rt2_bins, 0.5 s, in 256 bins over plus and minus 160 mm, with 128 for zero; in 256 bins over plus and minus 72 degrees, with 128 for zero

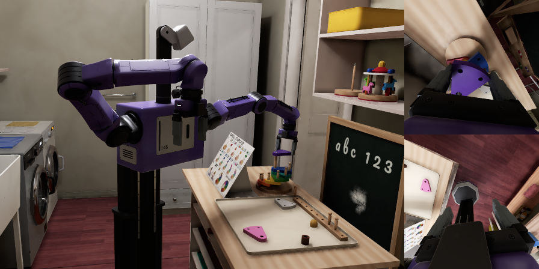R 385 -175 1259, 0 0 -100, 0 -100 0, 94. L 139 816 1005, 2 -17 -98, 99 11 0, 83. Base. Camera 1171 -948 1505, -67 71 -21, 72 69 3

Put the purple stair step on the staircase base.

0 128 128 128 128 128 128 0 127 128 134 131 129 129 59 128 128 128
